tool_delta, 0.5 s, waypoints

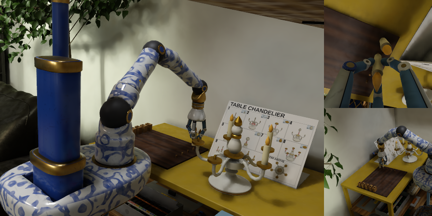R 200 502 1446, 0 100 0, 64 0 -76, 16, tips 0 -17 146, 14 8 146, -13 8 146. Base. Camera 582, 2 25 97, 100 -7 0

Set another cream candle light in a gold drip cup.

R470535366500499540485t500512494i484491491m516491491 B500500500
